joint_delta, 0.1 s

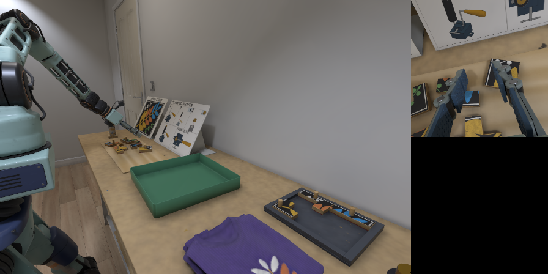R joints -87 56 -32 97 128 -21 117, 461 472 105, 73 3 -69, 5 -100 1, 44. Torso joints 397. Base. Camera 137 -634 385, 57 78 -27, 81 -59 0

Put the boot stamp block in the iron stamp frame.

R506523530422515484445500 B500500500
